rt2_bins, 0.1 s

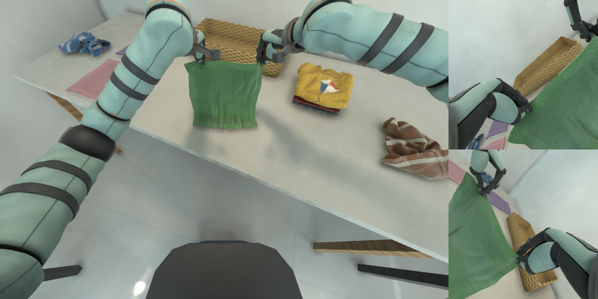R 663 -112 189, 24 11 -97, 87 41 26, 0, tips 13 40 102, 18 48 106, 4 39 101. L 664 66 190, 27 -3 -96, -96 10 -27, 0, tips 11 -43 100, 18 -40 103, 2 -47 105. Base. Head 0 45. Camera 201 -1 467, 51 0 -86, 0 -100 0

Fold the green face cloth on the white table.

0 134 128 122 129 130 128 255 128 128 128 128 128 128 128 128 128 135 128 122 128 128 128 255 128 128 128 128 128 128 128 128 128 128 128 128 128 128
